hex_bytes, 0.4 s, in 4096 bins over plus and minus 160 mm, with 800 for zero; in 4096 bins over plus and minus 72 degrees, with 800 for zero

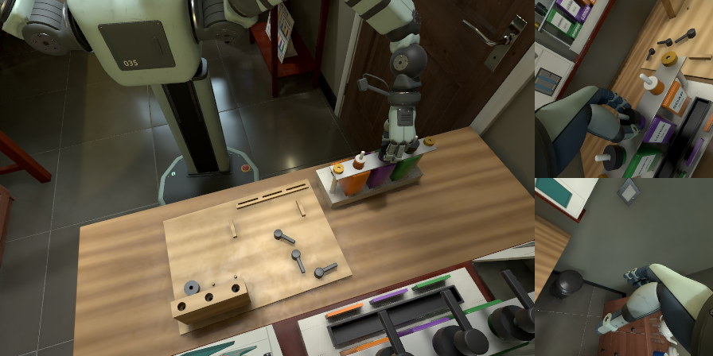R -629 297 292, 1 100 -1, -22 0 -98, 81, tips 13 -10 103, 18 89 104, 3 90 105, -11 90 102. L 269 589 447, 0 100 1, -1 -1 100, 28, tips 14 -19 104, 20 -59 105, 5 -60 105, -9 -34 51. Base. Camera 1536, -3 84 54, 100 3 0

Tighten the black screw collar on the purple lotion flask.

8057F87FC8008008000008008008008008008008008008008008008007F77FA81280B7F9CA5D748008008008008008008008008008007F37E9800800800
